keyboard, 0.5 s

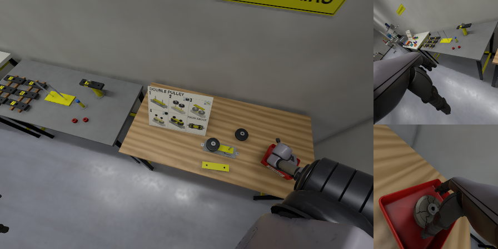R 605 977 227, 1 100 0, 99 -1 -16, 96, tips 15 -12 123, 26 106 124, 5 107 125, -11 40 64, -27 38 58. L -606 570 -39, 0 100 0, 69 0 -73, 96, tips 15 12 123, 26 -105 124, 5 -106 125, -16 -106 122, -40 -102 103. Base. Camera 1883, 0 90 44, 100 0 0

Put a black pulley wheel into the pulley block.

R> a49 r32 w41 q12 ring 0 0 2 little 0 0 1
